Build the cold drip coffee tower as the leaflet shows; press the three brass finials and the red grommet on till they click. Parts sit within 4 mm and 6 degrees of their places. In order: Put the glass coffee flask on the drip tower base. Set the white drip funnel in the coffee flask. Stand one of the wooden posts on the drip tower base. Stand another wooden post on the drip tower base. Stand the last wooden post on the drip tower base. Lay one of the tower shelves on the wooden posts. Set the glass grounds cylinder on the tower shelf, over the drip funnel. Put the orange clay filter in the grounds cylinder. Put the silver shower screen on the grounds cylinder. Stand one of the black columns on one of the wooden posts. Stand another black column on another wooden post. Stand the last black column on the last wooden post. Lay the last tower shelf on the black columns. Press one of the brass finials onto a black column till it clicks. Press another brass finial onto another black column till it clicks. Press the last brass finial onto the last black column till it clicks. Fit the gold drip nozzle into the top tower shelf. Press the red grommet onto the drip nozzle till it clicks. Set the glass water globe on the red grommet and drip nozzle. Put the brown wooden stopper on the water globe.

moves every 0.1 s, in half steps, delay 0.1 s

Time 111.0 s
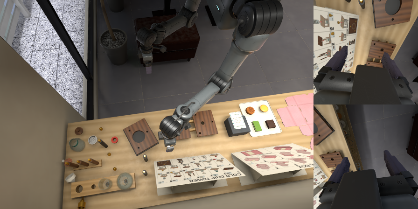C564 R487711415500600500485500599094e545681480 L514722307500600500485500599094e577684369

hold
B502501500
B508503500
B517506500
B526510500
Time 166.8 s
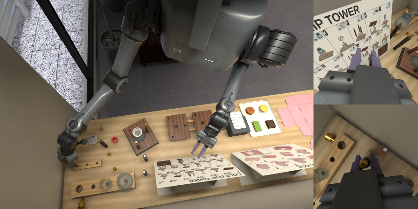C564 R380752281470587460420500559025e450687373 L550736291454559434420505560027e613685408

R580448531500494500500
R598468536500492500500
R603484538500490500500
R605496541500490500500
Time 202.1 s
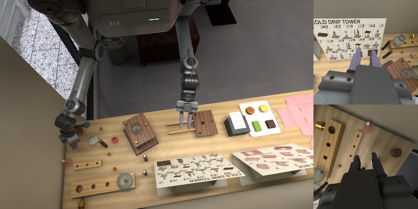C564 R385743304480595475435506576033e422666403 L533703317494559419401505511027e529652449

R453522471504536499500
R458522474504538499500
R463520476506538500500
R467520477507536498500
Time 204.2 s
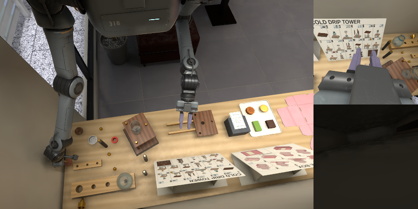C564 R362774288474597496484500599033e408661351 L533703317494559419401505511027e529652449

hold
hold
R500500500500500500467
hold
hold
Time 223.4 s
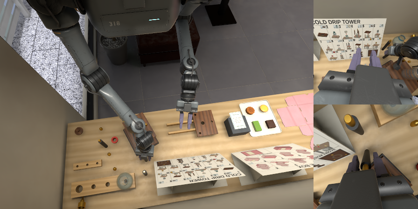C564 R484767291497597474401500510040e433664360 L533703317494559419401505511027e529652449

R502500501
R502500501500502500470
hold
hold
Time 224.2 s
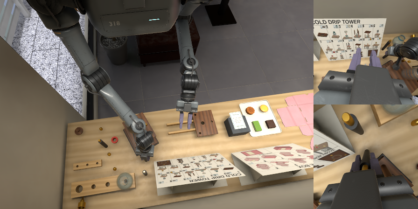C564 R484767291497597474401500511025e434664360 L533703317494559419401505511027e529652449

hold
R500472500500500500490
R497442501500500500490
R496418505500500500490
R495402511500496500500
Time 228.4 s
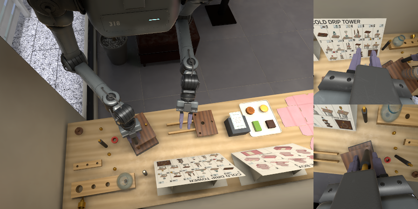C564 R472724309511596476409500459036e403667388 L533703317494559419401505511027e529652449

R500444500
R500444500
R500442500
R493432502
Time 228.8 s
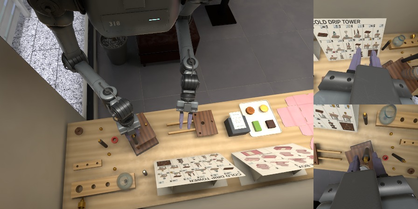C564 R472711309511596476409500459036e404667388 L533703317494559419401505511027e529652449

R479430502498502499500
R447456502494506498500
R416492501489512496504
R403526503487514496500
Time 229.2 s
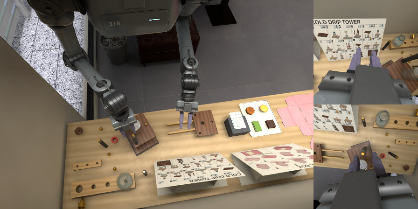C564 R467698310511596474408500461036e404666392 L534703317494559419401505511027e529652449

R405546504487512496500
R411556502489512496500e511474593
R411562502492512498500e536478580
R413568505502514501500e551488551
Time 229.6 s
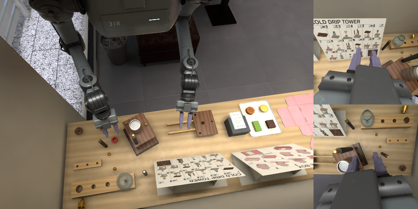C564 R446706310511593464404500470040e401661412 L533703317493559420401505512027e529652449

R414574509511514504500e555500519
R422580509518514503500e543508496
R430586510518514503500e519512479
R446590506511510504500e494510477
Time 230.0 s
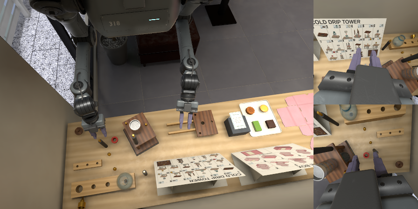C564 R428723312507595469402501480040e413660418 L534703317494559419401505511027e529652449

R463590503
R478576504
R489554501502500501500
R498528499
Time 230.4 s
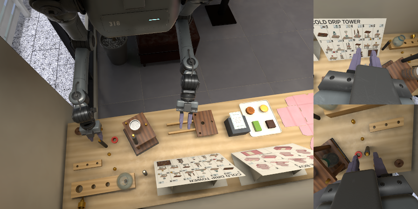C564 R419742313504596474401500485040e411662414 L533703317494559419401505511027e529652449

hold
hold
hold
R502528501
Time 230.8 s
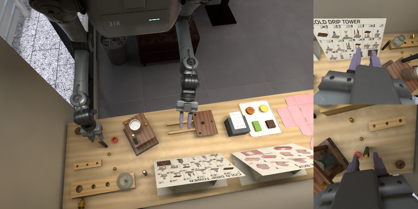C564 R418745313504597475401500485040e410662412 L533703317494559419401505511027e529652449

R501556498
R501572498
R503576499
R500570500
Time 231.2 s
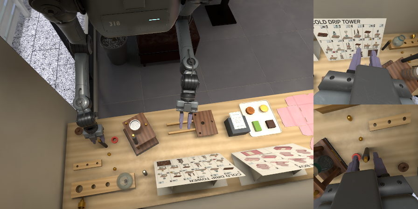C564 R419755313504597475401500485040e409664408 L533703317494559419401505511027e529652449

R500554500
R499528502
R499508502
hold
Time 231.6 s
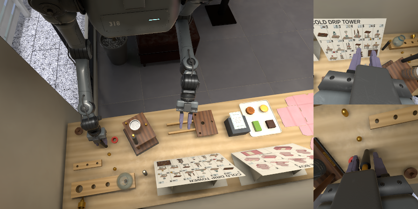C564 R419767313504597475401500485040e409665403 L533703317494559419401505511027e529652449

R500500500500500500470
hold
hold
hold
hold
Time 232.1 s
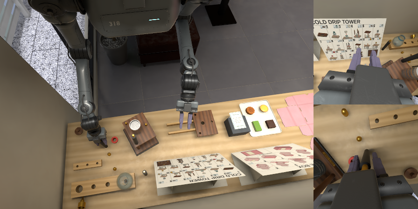C564 R419767313504597475401500485029e409665403 L533703317494559419401505511027e529652449

hold
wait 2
R500472500
R501442503
R505420510
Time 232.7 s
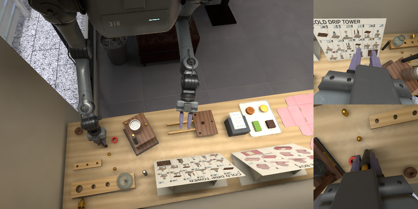C564 R419765313504597475401500485025e409665404 L533703317494559419401505511027e529652449

R513408519
R523406534500498500500
R533412548500494500500
R541424563504484501500
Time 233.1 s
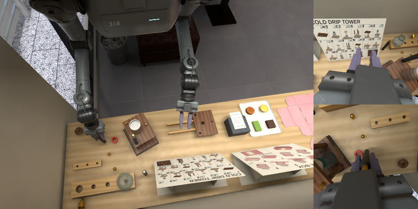C564 R421746317504597475401500484025e409661415 L533703317494559419401505511027e529652449

R548436574506474502500
R555446580506472502500
R559456581504474501500
R566460577504474501500
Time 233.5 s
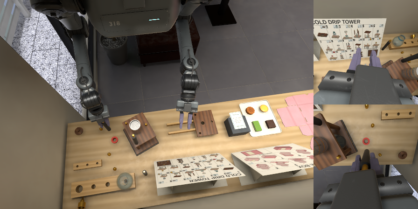C564 R432731333507597478405500469025e403653428 L533703317494559419401505511027e529652449

R575460569504474501500
R587458552504472501500
R592460533503468499500
R596464507499466497500
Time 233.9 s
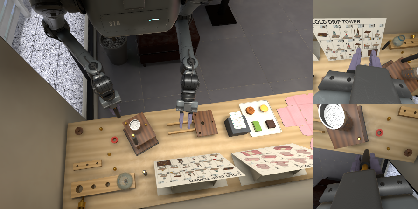C564 R448722347510598482413500450025e380649419 L533703317494559420401505511027e529652449

R601466483497466495500
R599472464495466494500
R596478459495468494500
R583492454497472497500
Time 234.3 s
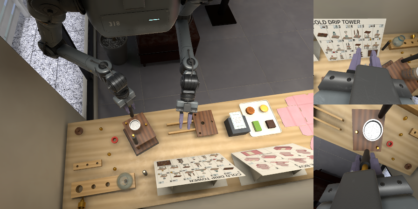C564 R469715345516597484429500430025e383658400 L533703317494559419401505511027e529652449

R571508459497478497500
R552524474499488497500
R526534485
R509524492
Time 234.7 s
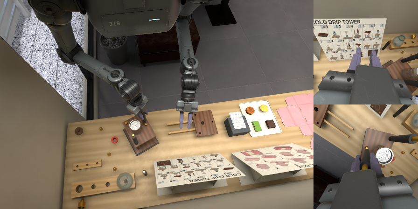C564 R484716337521597485441500419025e399664397 L534703317494559419401505511027e529652449

hold
hold
hold
R499506502
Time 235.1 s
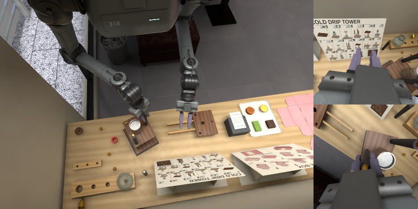C564 R485719336521597485441500419025e401665398 L533703317494559419401505511027e529652449

R497512501
R497514501
R500516500
R500522500
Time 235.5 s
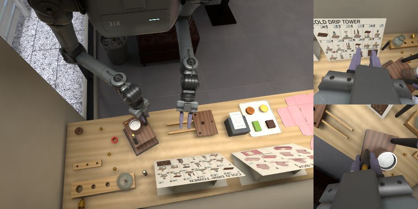C564 R485722336521597485441500419025e401665398 L533703317494559419401505511027e529652449

R498524499
R498514499
R500504500500500500500
hold
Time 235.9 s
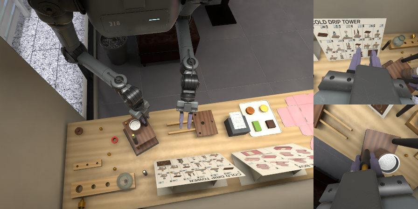C564 R485726336521597485441500419025e402665400 L533703317494559419401505511027e529652449

hold
R500500500500500500511
hold
hold
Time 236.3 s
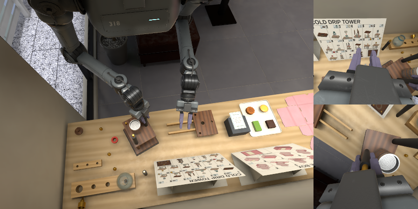C564 R485726336521597485441500419025e402665399 L533703317494559419401505511027e529652449

hold
hold
hold
hold
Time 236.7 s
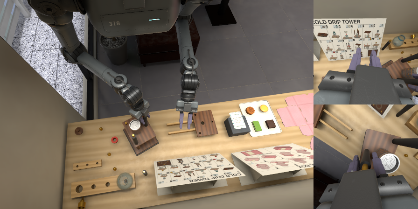C564 R485726336521597485441500419036e402665399 L533703317494559419401505511027e529652449

hold
R500476500 L504500526
R500452500 L508500555
R499444502 L512500575
R500444500 L513500579
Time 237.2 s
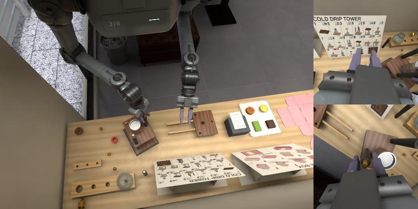C564 R485719336521597485441500419036e401665398 L535703325494559420401505511027e530648454

R500444500 L510500570
R500442500 L508502557
R497432495 L506500529
R495426490499502497500 L501500509
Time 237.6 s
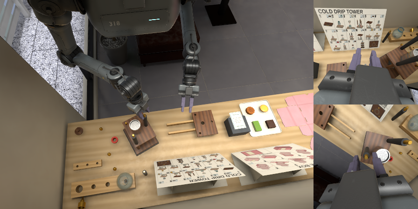C564 R485706336521597485441500419036e399665395 L537703339494559420401505511027e532637466

R490440478494506492500
R485462468487512488500
R482486463481518481500
R480504456477520478500
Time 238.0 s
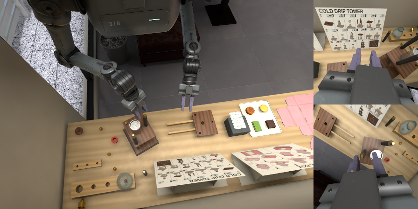C564 R482694331527593476436499423036e396664393 L537703339494559419401505511027e533636467

R476516455478520476500e484480566
R470520453478520476500
R458522454475522480500
R444520449473522485500
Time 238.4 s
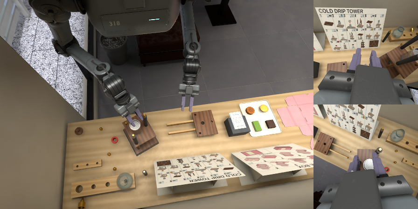C564 R477698321537582457425499434036e393660406 L537703339494559420401505512027e533636467

R432518448472522489500
R431516453472522489500
R435514459472522489500
R445510466473522492500
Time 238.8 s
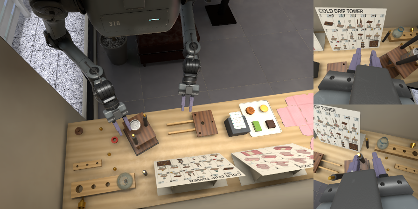C564 R462701310534568435414494449036e384655412 L537703339494559420401505511027e533636467

R453510475482516497500
R460510481492506498500
R475506486496502499500
R491502495
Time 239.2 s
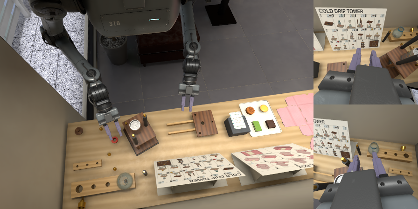C564 R452703305530559425410491457036e381652415 L537703339494559419401505511027e533636467

hold
hold
B499500499
B496500492
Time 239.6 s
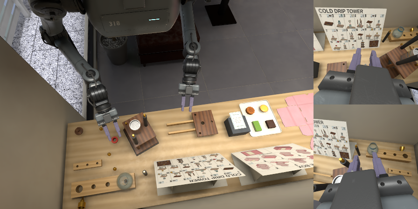C564 R452703305530559425410491458036e381652415 L537703339494559419401505511027e533636467

B490498480
B482496465
B474494452
B468493441
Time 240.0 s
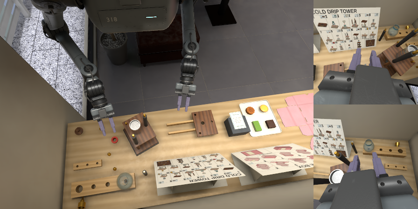C564 R443703312524559423407491465036e380652424 L530703340487559420402505519027e535636467

B465493433
B463493429
B462493428
B462493430
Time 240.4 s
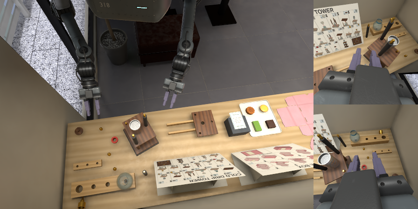C564 R421703337508559420402491484036e382652458 L511703346471559424408505539027e542636470

B465494435
B470495443
B476495453
B483496467
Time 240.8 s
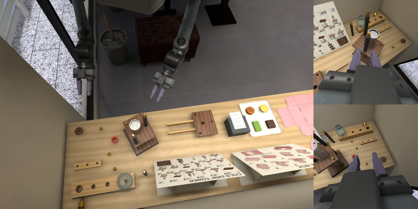C564 R405703364492559420400491503036e391652491 L496703356458559431417505555027e550636471

B490498481
hold
hold
hold
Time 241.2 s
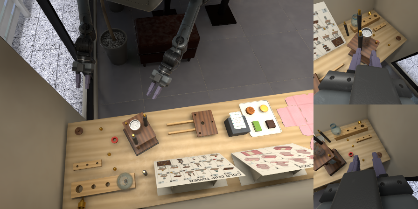C564 R402703371488559420401491508036e395652502 L493703358454559433420505560027e553636471

hold
hold
R500502500 L500502500
R500510500e500510500 L500510500e500510500
R500524500e500526500 L500524500e500526500
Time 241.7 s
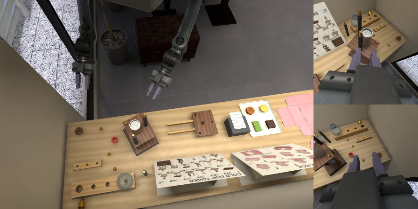C564 R402703371488559420401491508036e395652501 L493703358454559433420505559027e553636471

R500538500e500538500 L500538500e500538500
R500546500e501542498 L500546500e499544497
R500550500e501542498 L500550500e499544497
R500544500e500540500 L500544500e501542498
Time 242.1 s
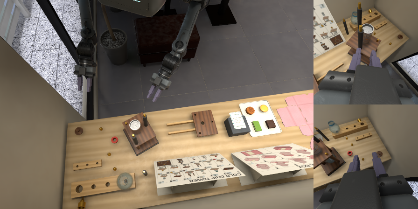C564 R402711371488559420401491508036e395659501 L493711358454559434420505560027e553644471

R500542500e500540500 L500542500e500542500
R500542500e500542500 L500542500e500542500
R500540500e500542500 L500540500e500542500
R500540500e500542500 L500540500e500542500
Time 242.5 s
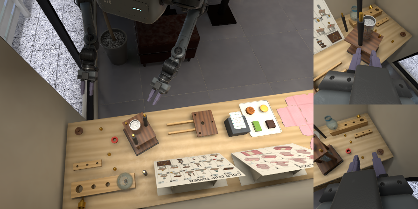C564 R402721371488559420401491508036e395668501 L493721358454559433420505559027e553653470

R500542500e500542500 L500540500e500542500
R500542500e500542500 L500540500e500542500
R500540500e500542500 L500540500e500542500
R500534500e499542502 L500536500e499540502
